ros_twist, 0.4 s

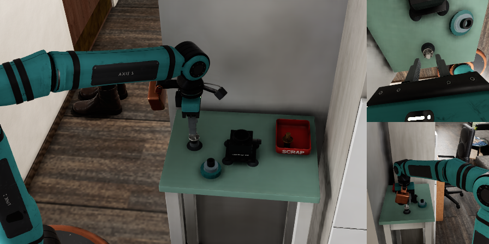R 584 83 84, 0 0 -100, -40 -91 0, 38. Camera 255 -959 1065, 21 72 -66, 94 -32 -6

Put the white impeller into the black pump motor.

twist: {linear: {x: -0.001, y: -0.002, z: -0.047}, angular: {x: 0.00, y: 0.00, z: 0.00}}
gripper: {position: 0.038}
